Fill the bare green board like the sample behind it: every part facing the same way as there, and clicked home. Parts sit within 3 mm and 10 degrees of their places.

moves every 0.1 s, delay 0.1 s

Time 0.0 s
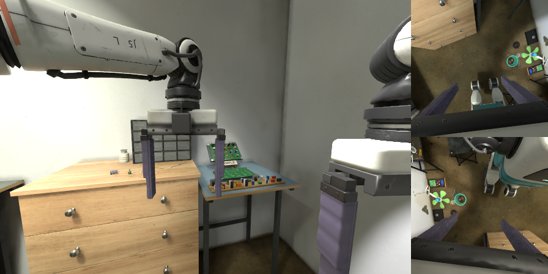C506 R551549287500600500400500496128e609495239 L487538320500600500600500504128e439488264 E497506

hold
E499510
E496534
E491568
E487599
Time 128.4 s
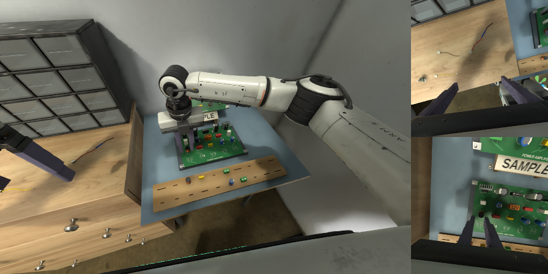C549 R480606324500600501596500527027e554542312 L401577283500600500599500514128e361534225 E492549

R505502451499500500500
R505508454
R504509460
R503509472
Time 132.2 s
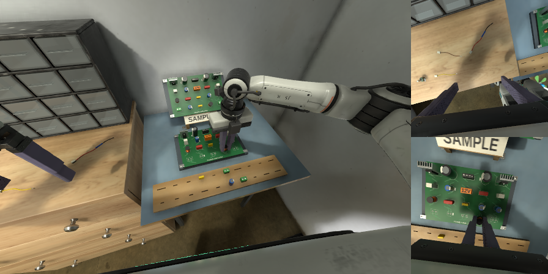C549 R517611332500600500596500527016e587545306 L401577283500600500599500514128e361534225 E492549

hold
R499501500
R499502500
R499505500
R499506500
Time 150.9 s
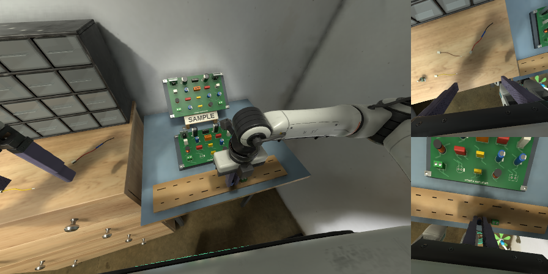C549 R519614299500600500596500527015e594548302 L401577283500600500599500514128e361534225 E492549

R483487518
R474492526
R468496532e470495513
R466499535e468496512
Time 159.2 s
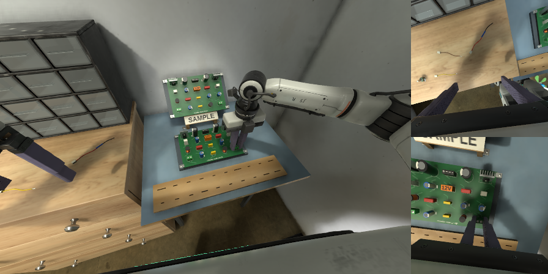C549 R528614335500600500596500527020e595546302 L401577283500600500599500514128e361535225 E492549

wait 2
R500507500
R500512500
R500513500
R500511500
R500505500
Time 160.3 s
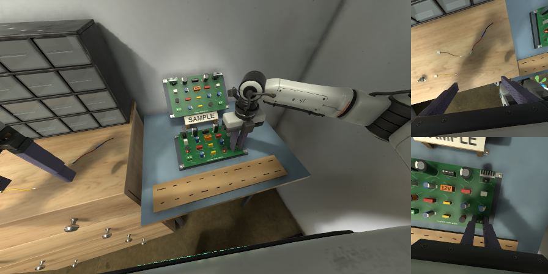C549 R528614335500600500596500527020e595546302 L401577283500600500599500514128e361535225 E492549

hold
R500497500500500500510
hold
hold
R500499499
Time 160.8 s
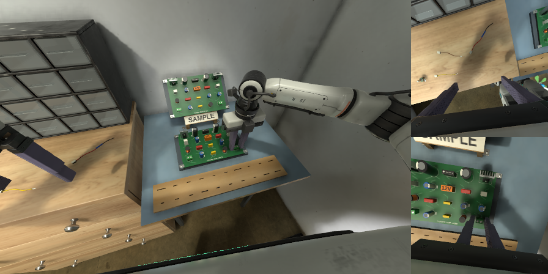C549 R528613335500600500596500527030e595546302 L401577283500600500599500514128e361535225 E492549

R500500499
R500494500
R502485500
R512478497
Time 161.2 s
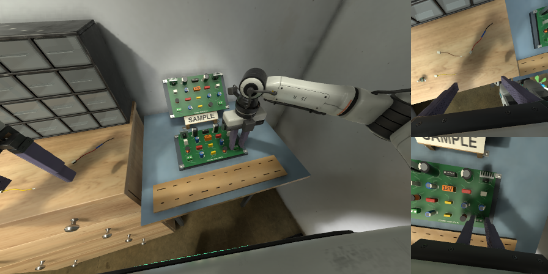C549 R528610335500600500596500527030e596544302 L401577283500600500599500514128e361535225 E492549

R524473494
R535473491
R542476490
R546479489499500500500
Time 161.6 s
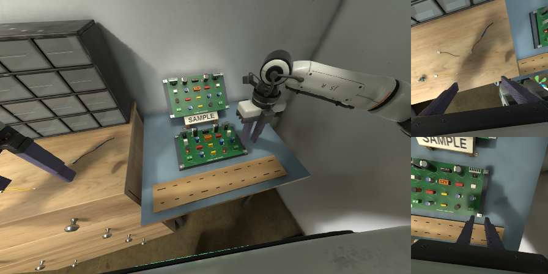C549 R542599332500600501596500527030e607540294 L401577283500600500599500514128e361535225 E492549

R546481489e532490470
R543485490e528491471
R536490491
R526494493
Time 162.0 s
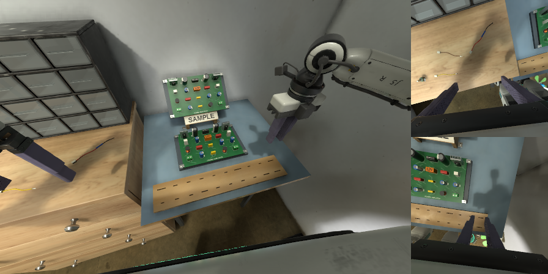C549 R561592327499600500596500527030e620536282 L401577283500600500599500514128e361535225 E492549

R517498496
R508500498
hold
hold
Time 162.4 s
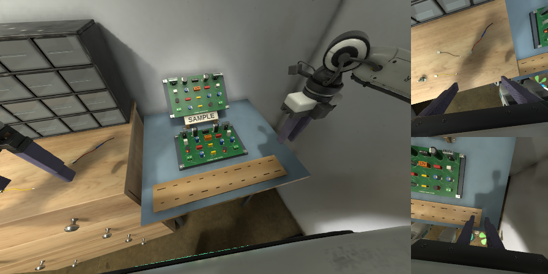C549 R565591326500600500596500527030e622536278 L401577283500600500599500514128e361534225 E492549

hold
hold
hold
hold
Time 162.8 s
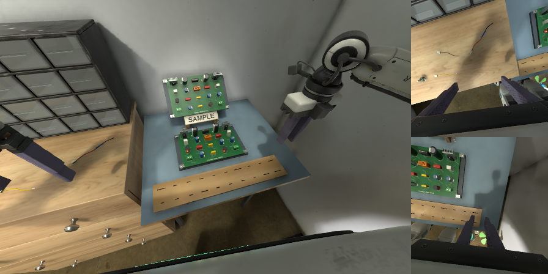C549 R565591326500600500596500527030e622536279 L401577283500600500599500514128e361534225 E492549

hold
hold
hold
hold
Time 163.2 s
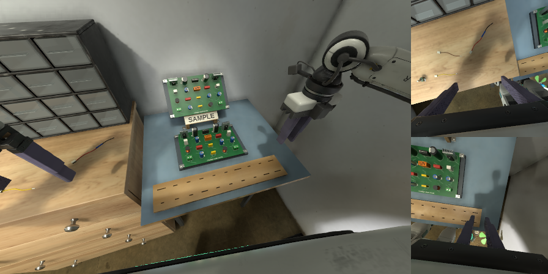C549 R565591326500600500596500527030e622536279 L401577283500600500599500514128e361534225 E492549

done
